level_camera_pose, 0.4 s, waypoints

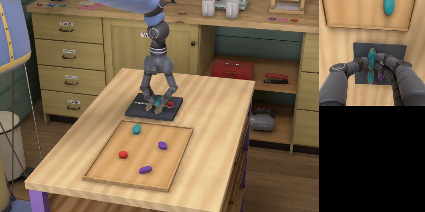R -12 859 1763, -1 100 1, -97 -1 26, 16, tips 0 -21 176, 15 18 178, -15 18 178. Base. Camera 930, 0 45 89, 100 1 0
R497715691499600501403499526016t500500500i500500500m500500500 B500500500

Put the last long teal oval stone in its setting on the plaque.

R497716691499600501403499526001t500508498i500494498m500494498
